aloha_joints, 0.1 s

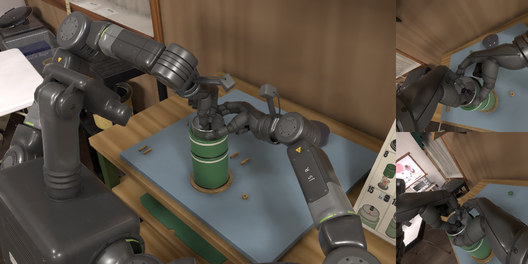R joints 107 48 -78 104 -38 45 -150, 446 -9 197, -58 72 -38, 78 62 -1, 71, tips 15 5 124, 24 92 125, 6 90 125, -10 42 56, -22 42 51. L joints 147 13 -92 101 99 -102 107, 437 2 201, 0 0 -100, -91 -40 0, 4, tips 16 -33 124, 16 -59 125, 6 -45 63, -10 -43 56, -22 -41 51. Torso joints 150. Base. Camera -84 -587 745, 52 62 -59, 74 -67 -6
[2.570, 0.221, -1.613, 1.757, 1.728, -1.784, 1.866, 0.04, 0.016, -0.033, 0.124, 0.016, -0.059, 0.125, 0.006, -0.045, 0.063, -0.010, -0.043, 0.056, -0.022, -0.041, 0.051, 1.873, 0.838, -1.355, 1.818, -0.656, 0.792, -2.615, 0.74, 0.015, 0.005, 0.124, 0.024, 0.092, 0.125, 0.006, 0.090, 0.125, -0.010, 0.042, 0.056, -0.022, 0.042, 0.051, 0.150, 0.000, 0.000, 0.000]

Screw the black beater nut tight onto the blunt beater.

[2.567, 0.220, -1.614, 1.759, 1.726, -1.782, 1.870, 0.00, 0.018, -0.045, 0.121, 0.018, -0.049, 0.122, 0.006, -0.045, 0.063, -0.010, -0.043, 0.056, -0.021, -0.041, 0.051, 1.873, 0.838, -1.355, 1.818, -0.656, 0.792, -2.615, 0.59, 0.016, 0.024, 0.124, 0.023, 0.081, 0.125, 0.006, 0.081, 0.124, -0.010, 0.042, 0.057, -0.022, 0.042, 0.051, 0.150, 0.000, 0.000, 0.000]
